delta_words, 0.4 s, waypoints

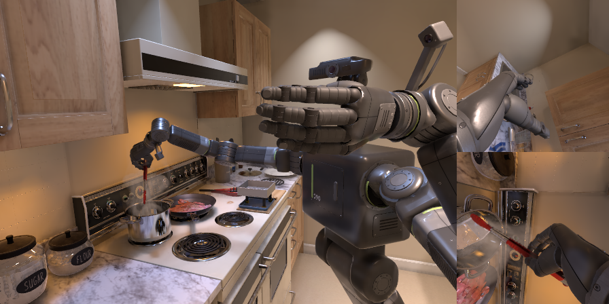R -365 239 1173, -4 70 71, -98 12 -17, 5, tips 16 33 123, 21 55 125, 4 53 123, -12 51 121, -27 49 108. L 62 -10 346, -94 -17 28, 30 -11 95, 96, tips 15 12 123, 21 -106 124, 4 -106 125, -13 -107 122, -28 -104 102. Base. Camera 567, -1 16 99, 100 4 0

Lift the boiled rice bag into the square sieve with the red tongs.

R right 0 close 5t500542476i497473485m501484490r501495498l501499499 L right 0 tipaway 0 B500500500
